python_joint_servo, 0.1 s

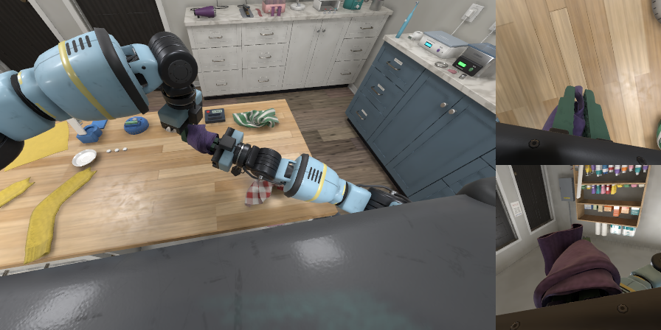R joints 53 24 -60 102 -153 0 -173, 504 70 1027, 49 86 16, -85 51 -16, 4. L joints 109 20 -89 89 83 -98 -50, 518 96 1023, 9 16 -98, 88 -48 0, 10. Torso joints 471. Base. Head -10 55. Camera 141 -12 1380, 57 -10 -82, -17 -99 0
right.servo_j([0.934, 0.423, -1.045, 1.788, -2.669, 0.000, -3.027])
right.gripper.move(0.004)
left.servo_j([1.908, 0.355, -1.555, 1.561, 1.451, -1.710, -0.879])
left.gripper.move(0.010)
torso.move(0.471)
base.move(0.000, 0.000, 0.000)
head.move(-0.172, 0.958)

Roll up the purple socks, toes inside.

right.servo_j([0.934, 0.420, -1.045, 1.786, -2.669, 0.001, -3.027])
right.gripper.move(0.014)
left.servo_j([1.908, 0.353, -1.554, 1.560, 1.453, -1.709, -0.878])
left.gripper.move(0.008)
